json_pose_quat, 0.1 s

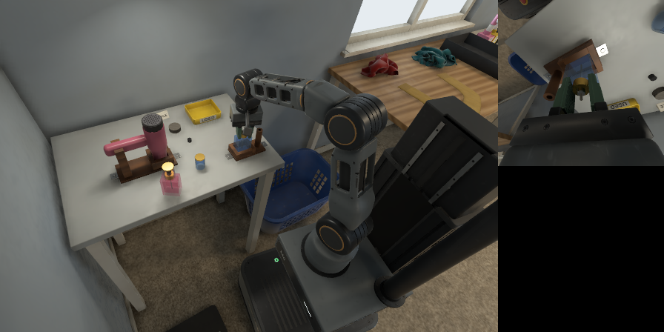R 205 -405 96, 1 -1 -100, 99 -14 1, 25. Base. Camera 488 230 721, -30 -59 -75, -93 35 9
{"arm": {"position": [0.205, -0.405, 0.096], "rotation": [0.004, 0.754, 0.657, 0.000], "gripper": 0.025}, "base": [0.000, 0.000, 0.000]}

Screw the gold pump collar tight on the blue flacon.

{"arm": {"position": [0.205, -0.406, 0.096], "rotation": [0.004, 0.884, 0.467, 0.004], "gripper": 0.020}}
